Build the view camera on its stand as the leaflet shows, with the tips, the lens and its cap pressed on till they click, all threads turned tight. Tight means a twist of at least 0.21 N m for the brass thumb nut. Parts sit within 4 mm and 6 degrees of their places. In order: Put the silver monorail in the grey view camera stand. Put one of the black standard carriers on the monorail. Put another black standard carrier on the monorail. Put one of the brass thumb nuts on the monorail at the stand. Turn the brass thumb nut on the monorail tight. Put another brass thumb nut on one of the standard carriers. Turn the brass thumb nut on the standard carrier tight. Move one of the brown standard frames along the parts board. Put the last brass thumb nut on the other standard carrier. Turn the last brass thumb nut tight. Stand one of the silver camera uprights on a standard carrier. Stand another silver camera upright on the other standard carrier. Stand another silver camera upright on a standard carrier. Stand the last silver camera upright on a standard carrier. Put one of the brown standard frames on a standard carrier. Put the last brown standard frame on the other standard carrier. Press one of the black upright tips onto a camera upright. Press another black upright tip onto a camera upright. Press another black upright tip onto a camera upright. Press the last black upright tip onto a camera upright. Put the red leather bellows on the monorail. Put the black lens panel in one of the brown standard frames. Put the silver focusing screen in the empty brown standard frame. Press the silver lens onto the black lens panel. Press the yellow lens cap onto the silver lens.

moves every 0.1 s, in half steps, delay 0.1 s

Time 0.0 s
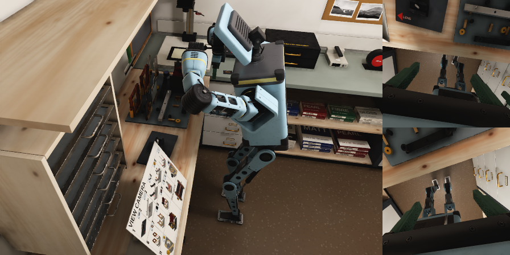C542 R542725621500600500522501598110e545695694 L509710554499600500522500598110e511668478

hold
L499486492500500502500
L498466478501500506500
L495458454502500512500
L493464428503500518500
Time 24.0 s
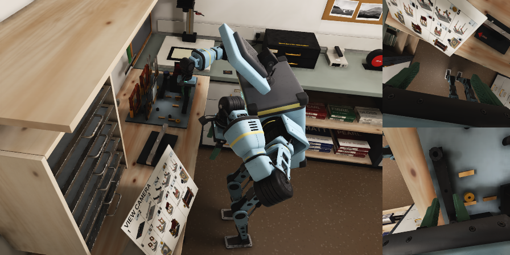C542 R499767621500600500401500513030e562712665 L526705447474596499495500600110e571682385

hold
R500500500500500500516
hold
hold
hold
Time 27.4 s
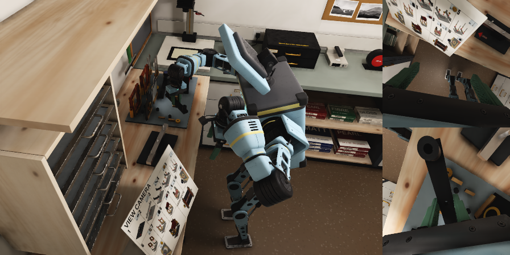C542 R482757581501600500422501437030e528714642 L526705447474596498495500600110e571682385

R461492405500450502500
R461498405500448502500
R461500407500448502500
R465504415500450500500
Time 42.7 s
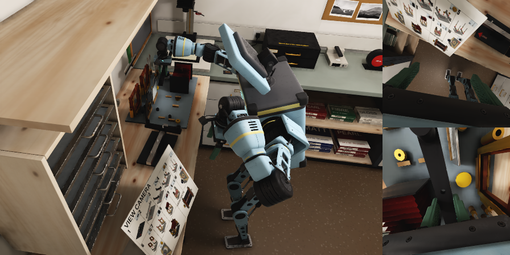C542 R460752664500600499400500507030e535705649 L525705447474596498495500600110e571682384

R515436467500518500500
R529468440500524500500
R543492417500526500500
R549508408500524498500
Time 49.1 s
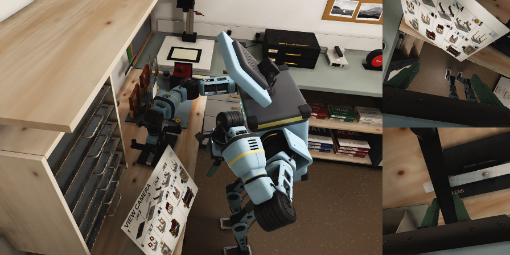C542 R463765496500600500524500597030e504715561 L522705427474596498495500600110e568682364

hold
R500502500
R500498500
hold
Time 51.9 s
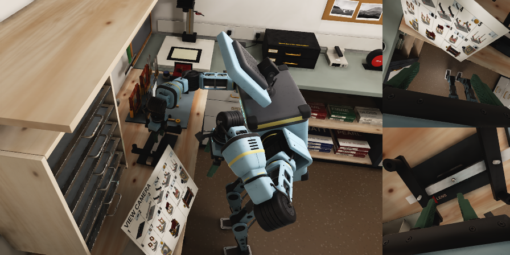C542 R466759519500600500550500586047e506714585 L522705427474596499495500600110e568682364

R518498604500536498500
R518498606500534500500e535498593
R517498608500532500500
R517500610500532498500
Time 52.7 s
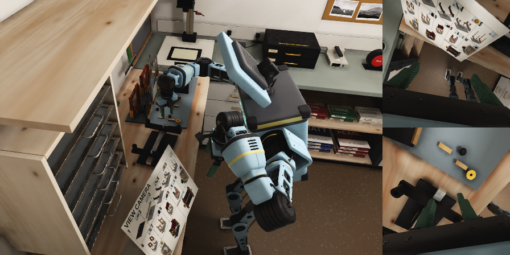C542 R474759567500600500585500552047e526715623 L522705427474596499495500600110e568682364

R516502606500530498500e561486559
R516504606502530498500
R517506608502532500500
R517506608500532500500
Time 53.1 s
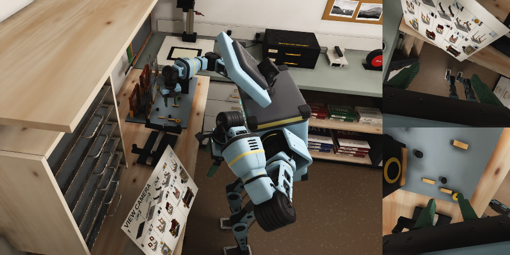C542 R477760587500600500594500534047e537713632 L522705427474596499495500600110e568682364

R517506610500532500500
R518510606500534500500
R516510606500536500500
R516514606500536500500
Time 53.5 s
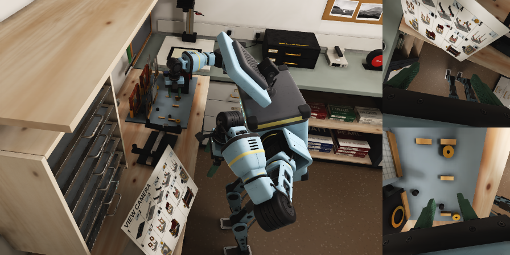C542 R482762614500600499600500505047e553711642 L522705427474596499495500600110e568682364

R516520602500532500500
R514538581502522500500
R508554553502512500500
R504560526500506500500
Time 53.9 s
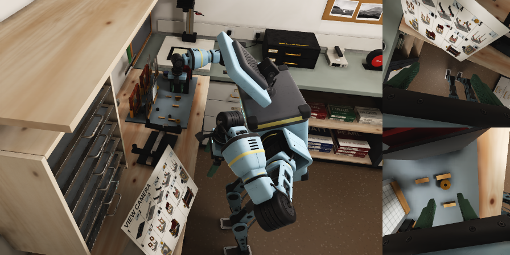C542 R485769632500600500599500487047e560711645 L522705427474596499495500600110e568682364

R501554508500502500500
R500532498
R500510498
hold
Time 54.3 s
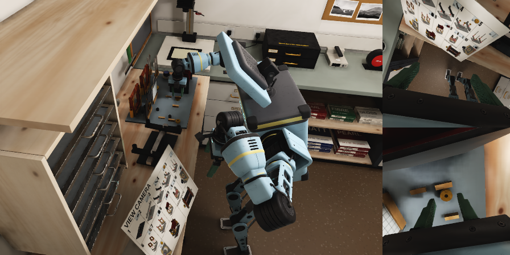C542 R485777633500600500599500486047e560713645 L522705427474596498495500600110e568682364

hold
R500520500
R502540500e492504497
R502542500e494502498
R498530502
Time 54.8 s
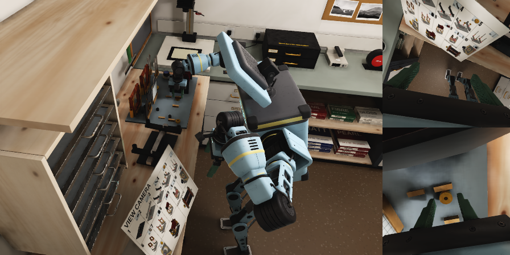C542 R485781633500600500599500486047e560713644 L522705427474596498495500600110e568682364

R500518500
hold
hold
R500500500
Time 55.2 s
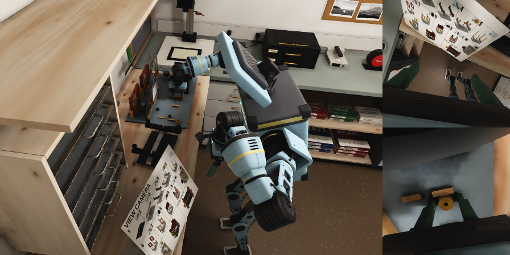C542 R485786633500600500599500486047e559714644 L522705427474596498495500600110e568682364

R500500500500500500493
hold
R500500500500500500493
hold
R500500500500500500493
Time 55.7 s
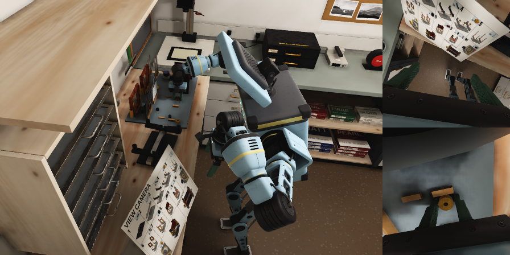C542 R485786633500600500599500486034e559714644 L522705427474596498495500600110e568682364

hold
R500500500500500500493
hold
R500498500
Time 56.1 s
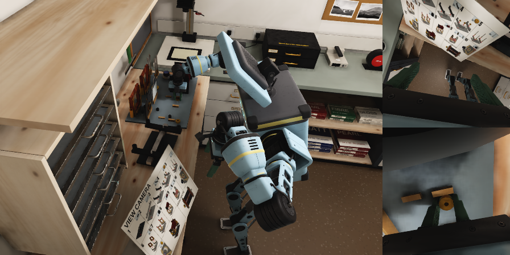C542 R485786633500600500599500486028e559714644 L522705427474596498495500600110e568682364

R500482500
R498462500
R499444492500492500500
R497436482500480500500
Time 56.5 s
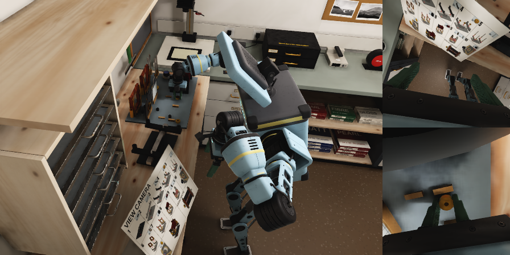C542 R485780633500600500599500487027e560712644 L522705427474596498495500600110e568682364

R493442465500460500500
R488452447500442500500
R487464441500432498500
R487472441500432500500
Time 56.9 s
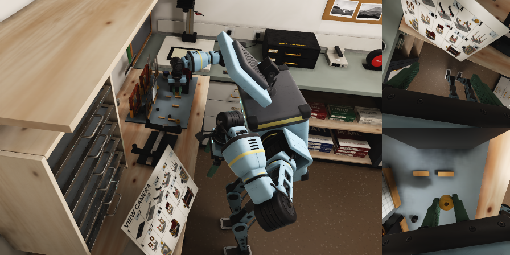C542 R483768624500600500598500522027e557711643 L522705427474596498495500600110e568682364

R489480441500432500500
R489482441500432500500
R487484441500434500500e467496485
R487484437498434500500
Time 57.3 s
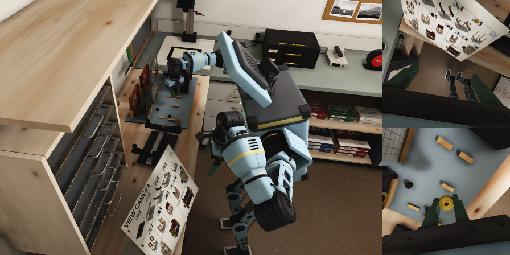C542 R481764611500600500574500568027e550712640 L522705427474596498495500600110e568682364

R485486433498432500500
R486488431500432500500
R486490429500432500500
R486490425500432500500
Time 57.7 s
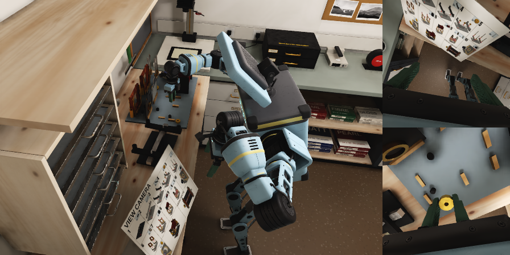C542 R478761598500600500537500593027e544712637 L522705427474596498495500600110e568682364

R486492425500434500500
R484492424500432500500e453496464
R484492426500432500500
R486494425500434500500
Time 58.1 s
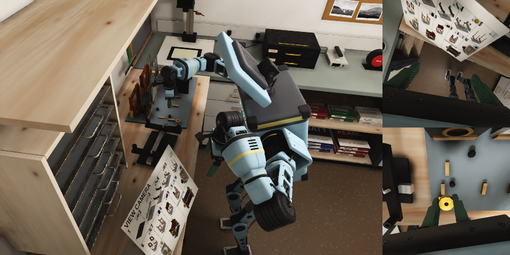C542 R474759579500600500479500598027e531713627 L522705427474596498495500600110e568682364

R486496425500434500500
R484498424500432500500
R484498424498432500500
R486498427498432500500
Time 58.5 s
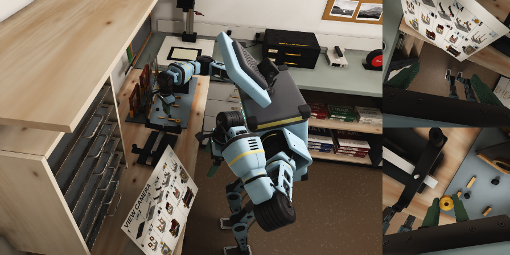C542 R471758562501600500434500575027e521714617 L522705427474596498495500600110e568682364

R488500431500432502500e464494451
R487502433500432502500e468492451
R487502435500432500500
R487502437500432500500
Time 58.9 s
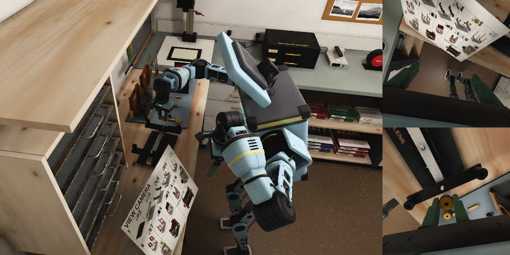C542 R468758547500600500405500532027e514713606 L522705427474596498495500600110e568682364

R489506439500432500500
R487506439500432500500
R487510435500432500500
R487512435500436502500
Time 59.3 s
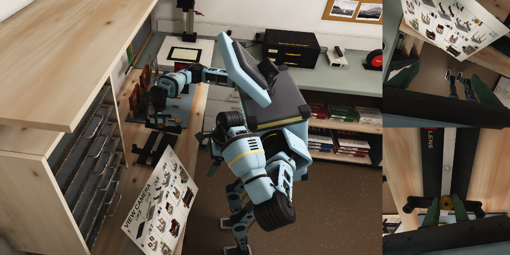C542 R465760533501600500402501481027e509713593 L522705427474596498495500600110e568682364

R490518445500448502500
R493522459498464500500e489502463
R496516478498482500500
R498504494500494500500
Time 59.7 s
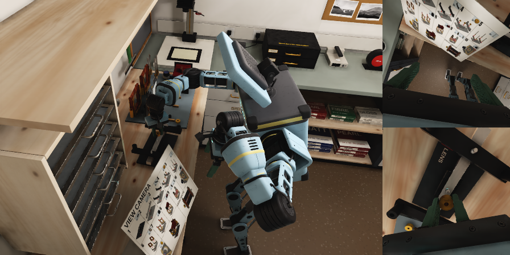C542 R463764522501600500414501448027e506714585 L522705427474596498495500600110e568682364

R500500500
hold
R500502500
R500512500
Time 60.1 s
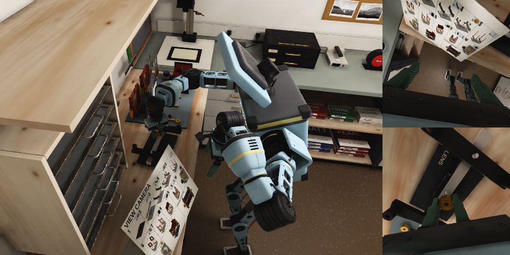C542 R463764522501600500415500447027e506714585 L522705427474596498495500600110e568682364

R500524500
R500526500
R500522500
R500518500
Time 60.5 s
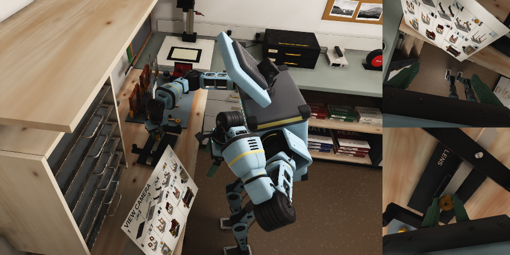C542 R463769522501600500415500447027e506717585 L522705427474596498495500600110e568682364

R500516502
R500508502
hold
hold
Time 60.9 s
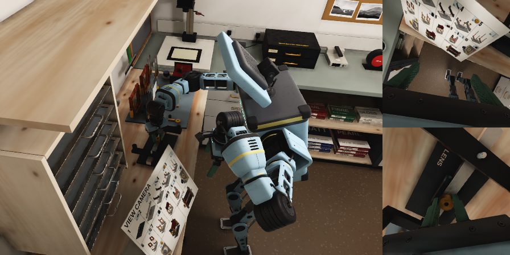C542 R463771522501600500415500447027e507718585 L522705427474596499495500600110e568682364

R500502504500544500500
R500502504500590500500
R500502504500606500500e502504504
R502502504500608500500
